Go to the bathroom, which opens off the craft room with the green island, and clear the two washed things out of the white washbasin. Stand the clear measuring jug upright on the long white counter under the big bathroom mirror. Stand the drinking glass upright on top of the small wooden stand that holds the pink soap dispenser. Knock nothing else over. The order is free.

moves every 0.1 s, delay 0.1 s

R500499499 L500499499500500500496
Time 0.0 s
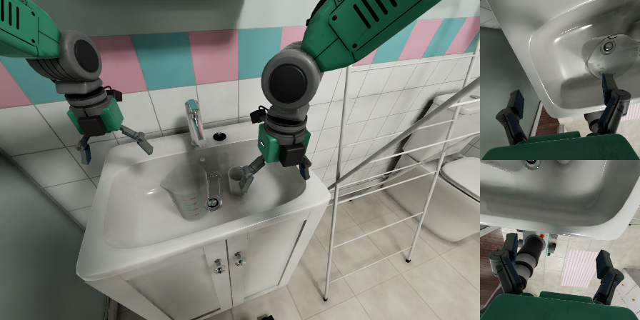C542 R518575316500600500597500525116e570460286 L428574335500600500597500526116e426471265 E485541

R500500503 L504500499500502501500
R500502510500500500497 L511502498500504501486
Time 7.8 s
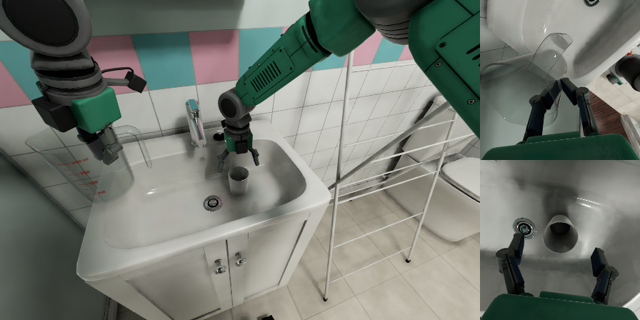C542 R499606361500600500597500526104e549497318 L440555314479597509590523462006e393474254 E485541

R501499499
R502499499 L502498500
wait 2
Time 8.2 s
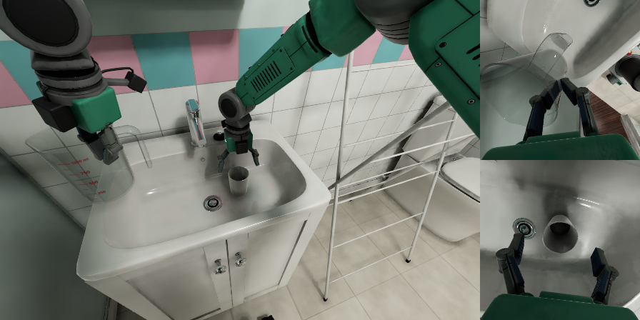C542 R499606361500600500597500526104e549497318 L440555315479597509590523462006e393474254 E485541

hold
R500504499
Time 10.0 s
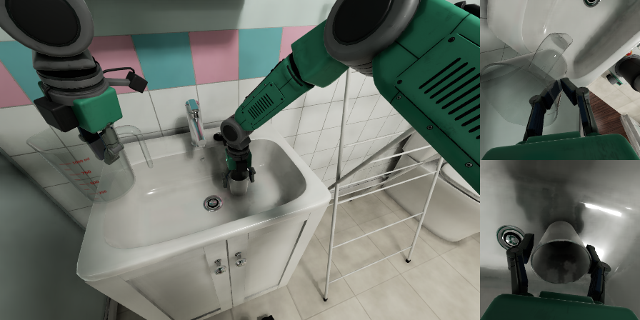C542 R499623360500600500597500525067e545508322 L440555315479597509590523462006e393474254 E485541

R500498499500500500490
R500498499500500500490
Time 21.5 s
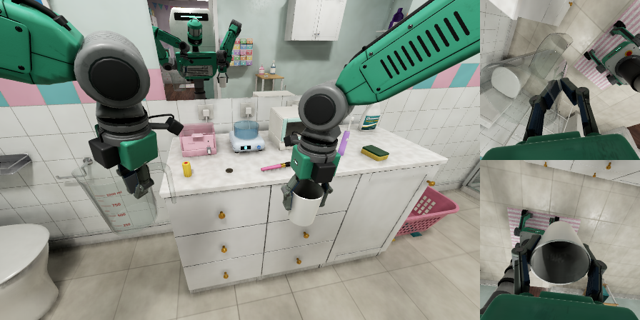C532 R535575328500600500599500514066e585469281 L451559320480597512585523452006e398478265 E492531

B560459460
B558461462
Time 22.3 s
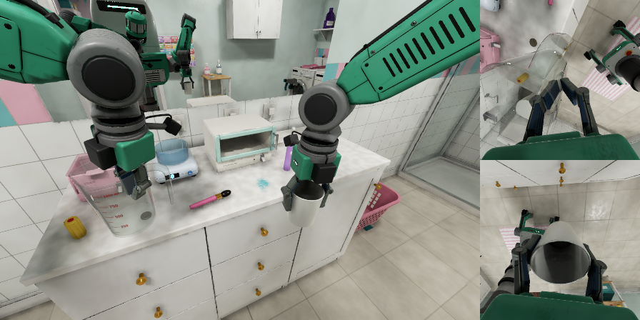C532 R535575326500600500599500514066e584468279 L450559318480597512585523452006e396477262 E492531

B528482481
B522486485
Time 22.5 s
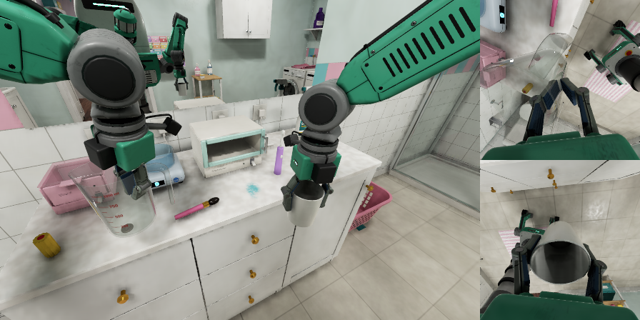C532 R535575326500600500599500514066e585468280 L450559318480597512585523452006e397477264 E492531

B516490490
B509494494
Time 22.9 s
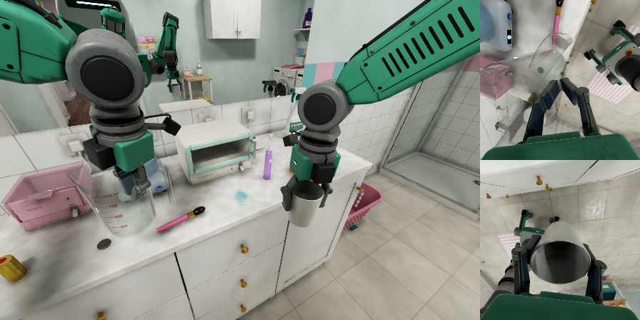C532 R535575326500600500599500514066e583468278 L450559318480597512585523452006e395477262 E492531

hold
hold
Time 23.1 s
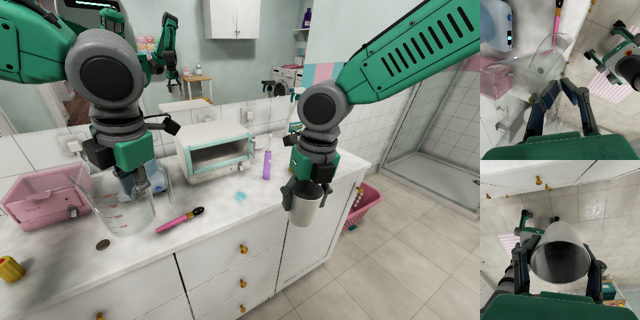C532 R535575326500600500599500514066e583468279 L450559318480597512585523452006e396477262 E492531

hold
hold
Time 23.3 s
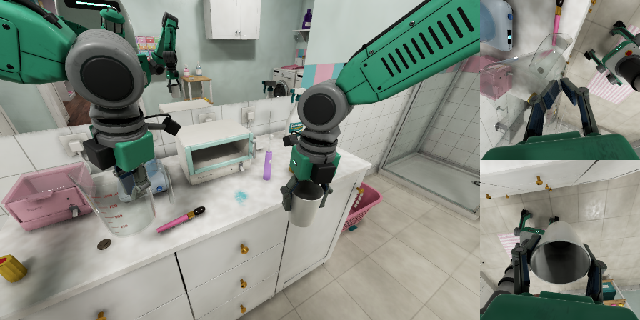C532 R535575326500600500599500514066e584468279 L450559318481597512585523452006e397477263 E492531

hold
hold
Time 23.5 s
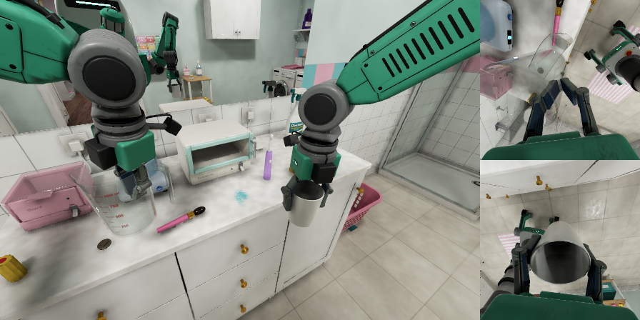C532 R535575326500600500599500514066e584468279 L450559318480597512585523452006e397477263 E492531

hold
L495503506500499500500
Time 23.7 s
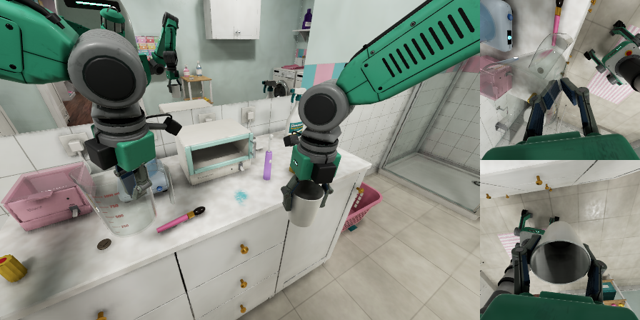C532 R535575326500600500599500514066e584468279 L450559318480597512585523452006e397477263 E492531

L490507515500498500500
L484513527500497501500
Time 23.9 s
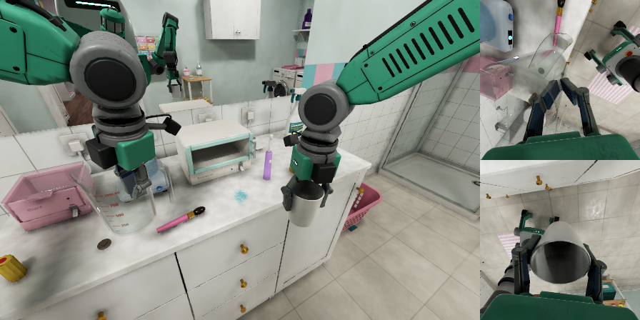C532 R535575327500600500599500514066e584468279 L448561321480597511585523453006e396479264 E492531

L479517536501496501500e500521522
L476522539501495501500
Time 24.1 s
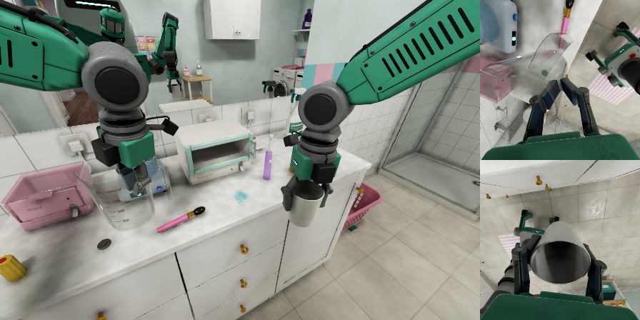C532 R535575326500600500599500514066e584468279 L446563327480597511586523454006e397480266 E492531

L476526537501495500500
L483532527501497500500
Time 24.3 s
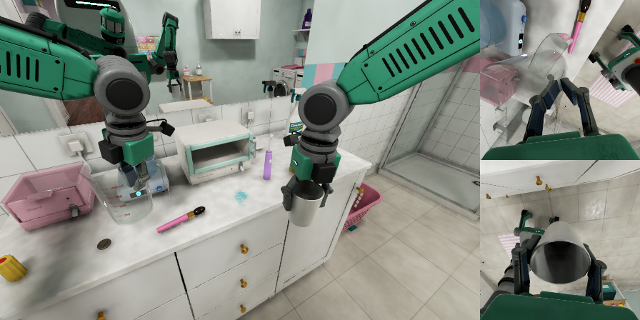C532 R535575326500600500599500514066e584468279 L440568335479597510588523458006e396485270 E492531

L490536515e503525522
L496532505501500501500e503521518
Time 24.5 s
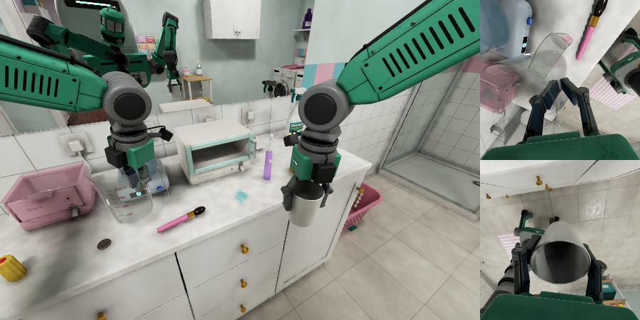C532 R535575326500600500599500514066e584468279 L437578341479597509588523459006e397491276 E492531

L499524500
L501518498
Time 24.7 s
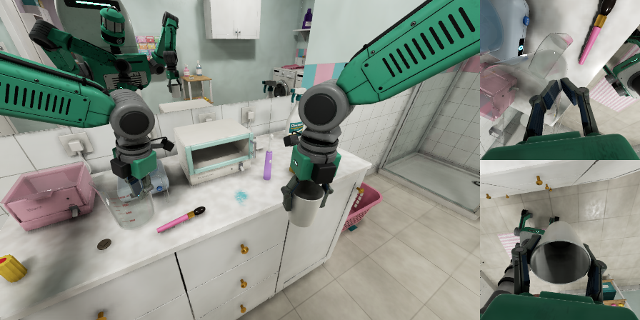C532 R535575326500600500599500514066e584468279 L437582342479597510588523459006e397493277 E492531

L501515498
L500508499
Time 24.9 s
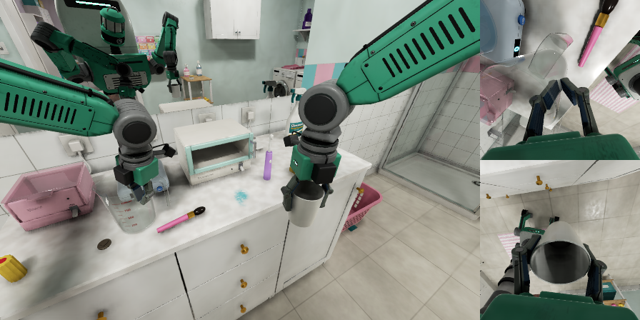C532 R535575326500600500599500514066e584468279 L437587342479597510588524459006e397495279 E492531

hold
hold
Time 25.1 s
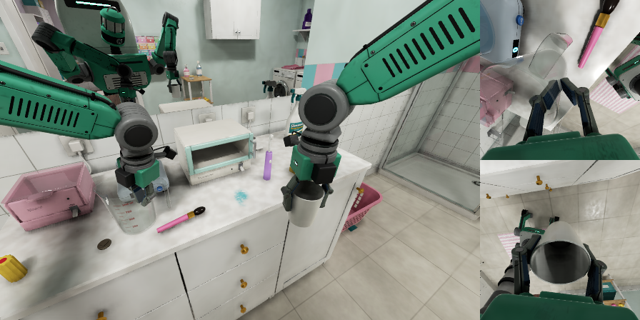C532 R535575326500600500599500514066e584468279 L437587342478597510588524459006e397495279 E492531

hold
L500504499500500499539
hold
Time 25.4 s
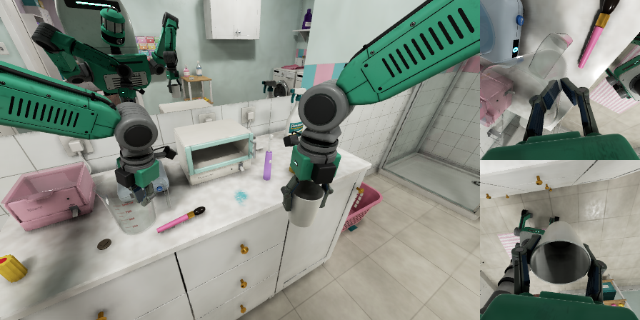C532 R535575326500600500599500514066e584468279 L437587342478597510588524459006e397495279 E492531

L502497498
L504487497
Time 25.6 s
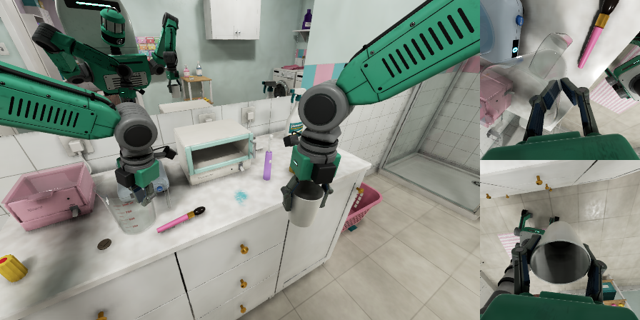C532 R535575327500600500599500514066e584468280 L437587342479597510588523459006e397495279 E492531

L507471495500500500500e502493496
L509459491e502489492
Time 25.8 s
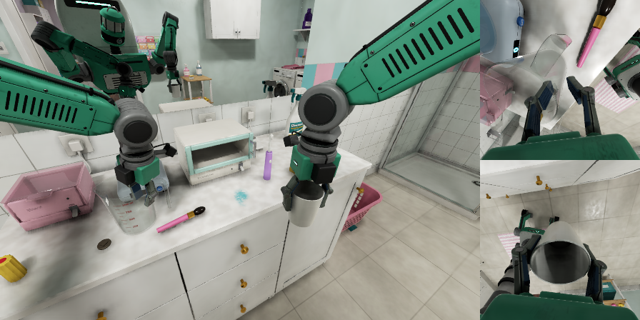C532 R535575326500600500599500514066e584468279 L438582341479597510588523459045e398492277 E492531

L512460479e501484488
L515466468e501482485
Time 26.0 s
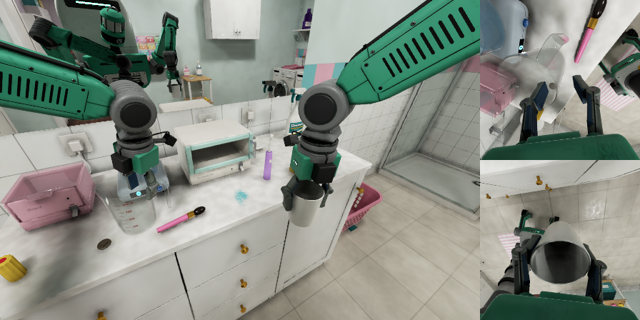C532 R535575326500600500599500514066e584468279 L440574339479597510588523459045e398490276 E492531

L516474460e500482484
L515481458e500485485
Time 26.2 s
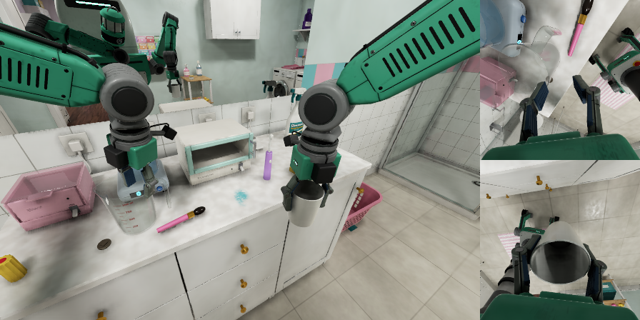C532 R535575326500600500599500514066e584468279 L443568332479597510588523459045e397485271 E492531

L512487466
L508491476
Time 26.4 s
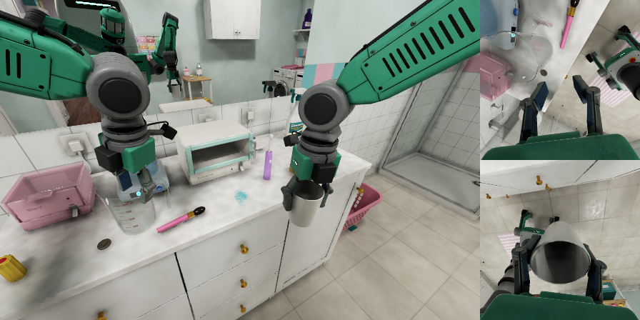C532 R535575326500600500599500514066e584468279 L446565324479597510588524459045e397481267 E492531

L504496488
L502498495
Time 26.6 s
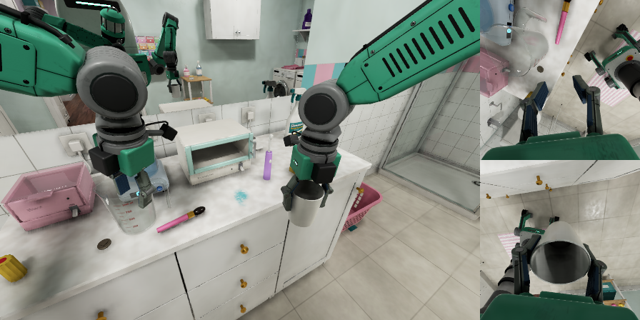C532 R535575326500600500599500514066e584468279 L448563320479597510588524459045e397479264 E492531

hold
L500500499
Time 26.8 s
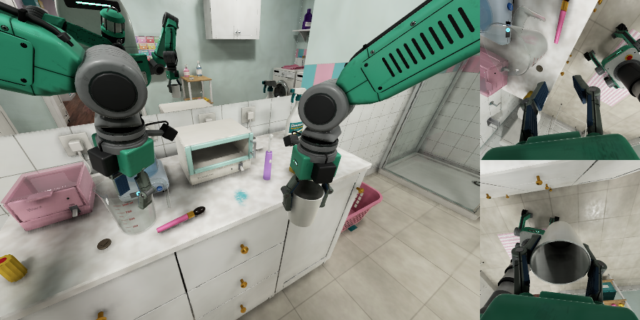C532 R535575326500600500599500514066e584468279 L448563319479597510588523459045e397478264 E492531

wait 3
L499500498
hold
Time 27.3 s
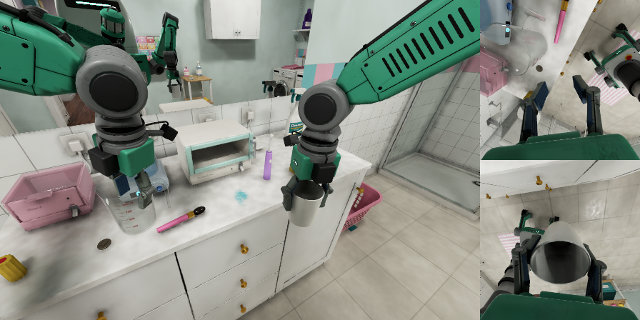C532 R535575326500600500599500514066e584468279 L448563319479597510588523459045e397478264 E492531

L499500499
hold
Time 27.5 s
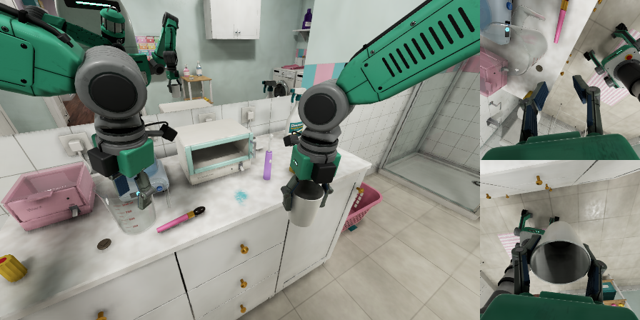C532 R535575326500600500599500514066e584468279 L448563319479597510588523459045e397478264 E492531

L500500499
B500499499
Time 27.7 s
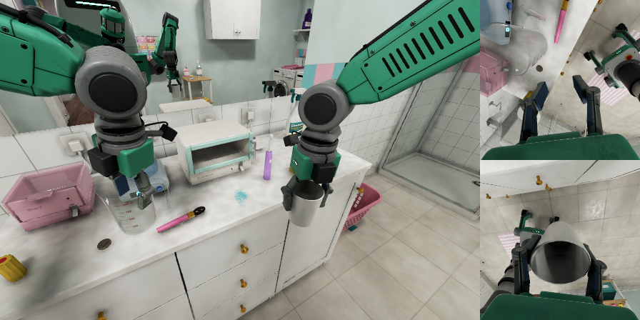C532 R535575326500600500599500514066e584468279 L448563319479597510588523459045e397479264 E492531

B501495495
B503490490
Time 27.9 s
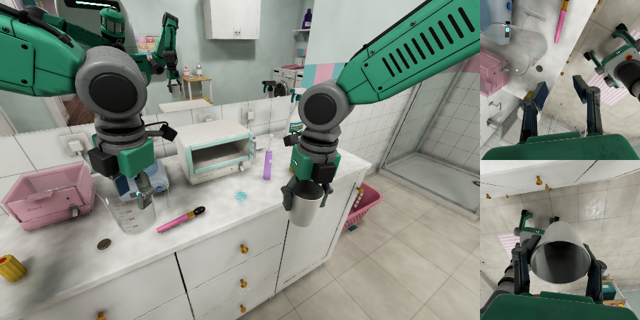C532 R535575326500600500599500514066e584468279 L448563319479597510588523459045e397479264 E492531

B504485485
B505479480
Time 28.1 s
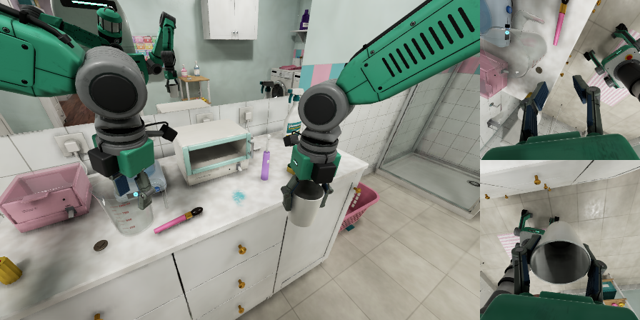C532 R535575327500600500599500514066e587468279 L448564319479597510589523459045e400479266 E492531

B506474475
B507469470
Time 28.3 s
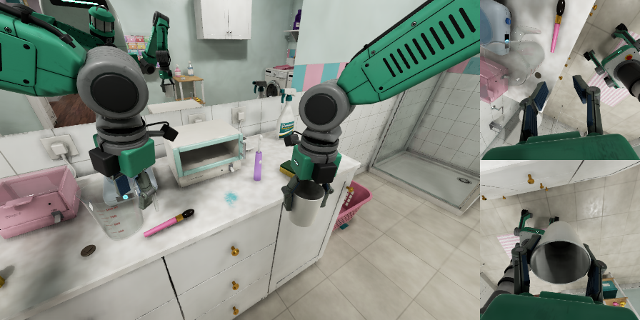C532 R536575327500600500599500514066e589468279 L449564320479597510588523459045e401478266 E492531

B508464465
B509460460
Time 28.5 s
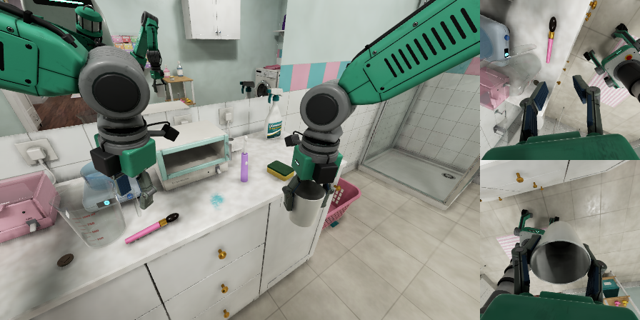C532 R536575327500600500599500514066e586468279 L449564320479597510588523459045e399478265 E492531

B509456456
B510451452
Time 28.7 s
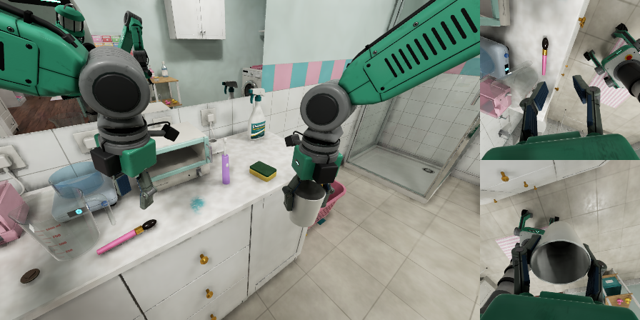C532 R536575327500600500599500514066e586468279 L449564320479597510588523459045e399478265 E492531

B511447448
B512443444
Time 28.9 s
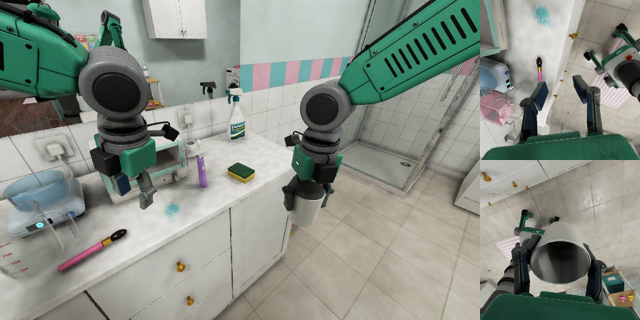C532 R536575327500600500599500514066e586468279 L449564319479597510588523459045e399478265 E492531

B512439440
B513436437
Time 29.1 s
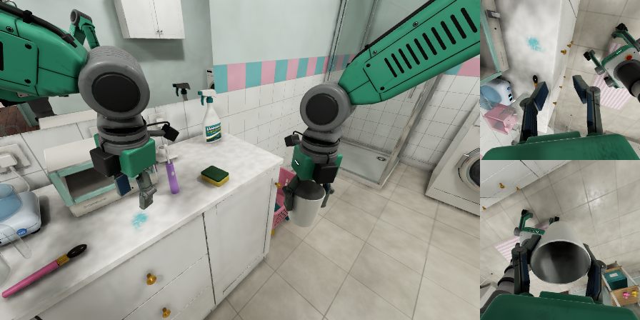C532 R536575327500600500599500514066e591468279 L449564319479597510588523459045e404478268 E492531

B513434434
B513431432
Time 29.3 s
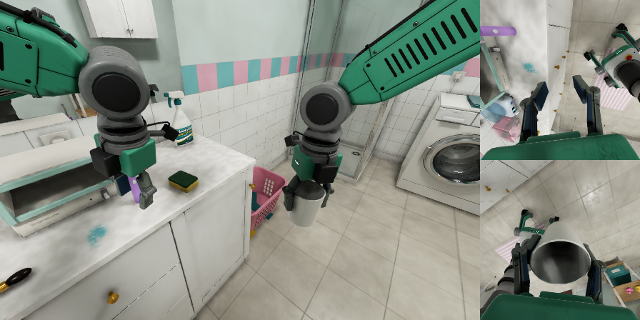C532 R536575327500600500599500514066e591468278 L449564319479597510588523459045e404478268 E492531

B513429431
B514428429
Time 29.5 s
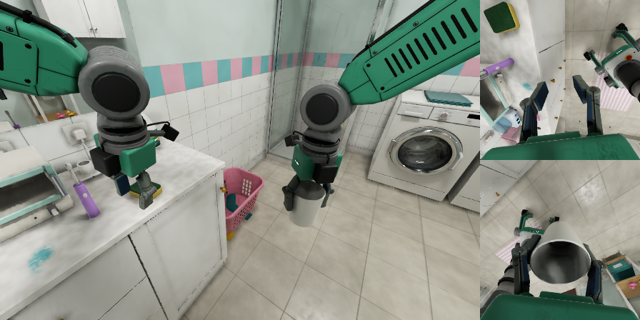C532 R536575326500600500599500514066e591468278 L449564319479597509588523459045e404478268 E492531

B514426427
B514425426
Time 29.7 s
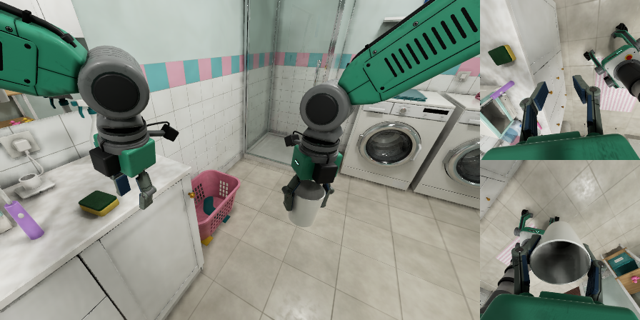C532 R536575326500600500599500514066e586468279 L448564319479597509588523459045e398478264 E492531

B514424426
B514424425
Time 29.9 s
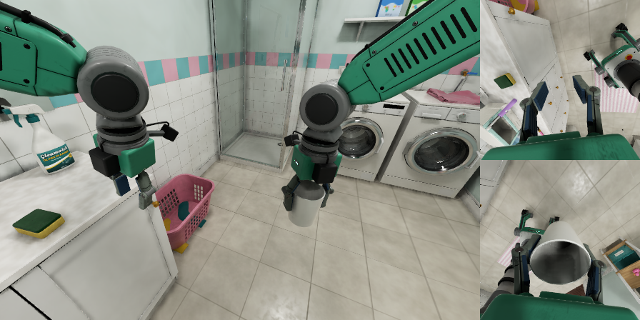C532 R536575326500600500599500514066e586468279 L448564319479597509588523459045e398478264 E492531

B514424425
B514425426
